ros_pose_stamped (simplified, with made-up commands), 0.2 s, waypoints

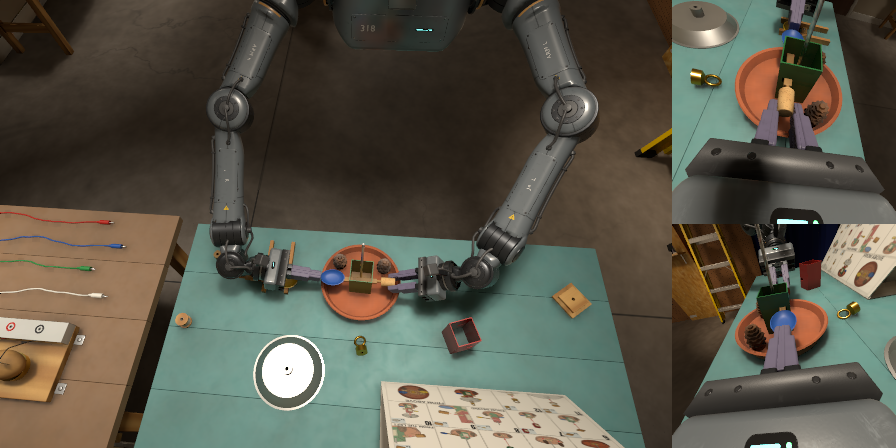R 606 -165 70, 2 98 -17, 100 -2 1, 0. L 609 32 67, -2 -83 -55, -100 2 1, 20. Base. Camera 953 -59 995, -47 -7 -88, -9 100 -3
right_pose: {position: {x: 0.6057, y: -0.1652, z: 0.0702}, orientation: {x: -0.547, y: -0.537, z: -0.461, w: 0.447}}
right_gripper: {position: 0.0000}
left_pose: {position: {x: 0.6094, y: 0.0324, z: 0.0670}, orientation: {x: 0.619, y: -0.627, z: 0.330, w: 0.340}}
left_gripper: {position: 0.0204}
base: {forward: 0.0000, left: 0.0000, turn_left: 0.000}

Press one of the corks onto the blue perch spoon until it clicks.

right_pose: {position: {x: 0.6056, y: -0.1651, z: 0.0702}, orientation: {x: -0.547, y: -0.537, z: -0.461, w: 0.447}}
left_pose: {position: {x: 0.6089, y: 0.0281, z: 0.0672}, orientation: {x: 0.619, y: -0.627, z: 0.330, w: 0.340}}
left_gripper: {position: 0.0124}
